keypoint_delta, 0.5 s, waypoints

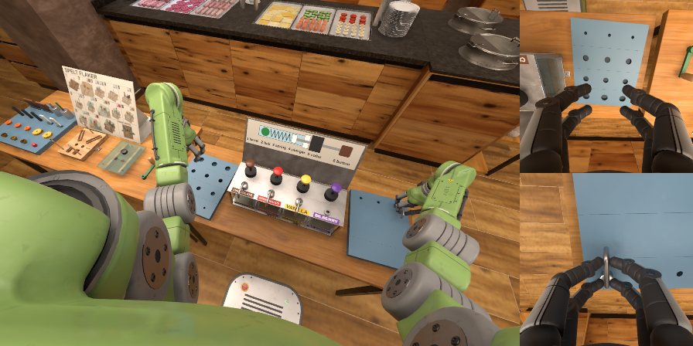R 593 763 322, 0 100 0, -96 0 27, 7, tips 19 -11 147, 18 12 147, -18 12 147, -18 -12 147. L -269 602 481, 0 100 0, -95 0 32, 44, tips 18 30 146, 18 -30 147, -18 -30 147, -18 30 147. Base. Camera 832, 0 84 55, 100 0 0

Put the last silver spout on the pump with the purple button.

R500500500493500502507500498t500517492i500475488m500476488r500524488 L500500500500500500500500500t500500500i500500500m500500500r500500500 B500500500
